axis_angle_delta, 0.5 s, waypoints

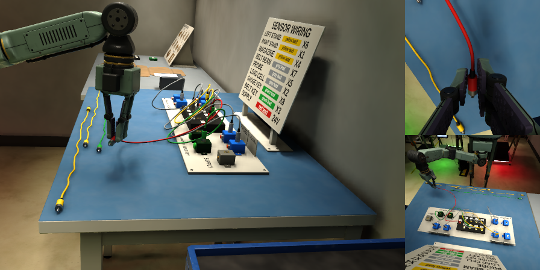R 710 -386 99, -2 -3 -100, 92 -39 0, 12. Base. Camera 715 -1257 397, 21 92 -32, 98 -19 9

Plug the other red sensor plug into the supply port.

position: 3.1 5.1 5.4; rotation: 0.24 -0.20 -0.95 35.0; gripper: 0.0
base: 0.0 0.0 0.0
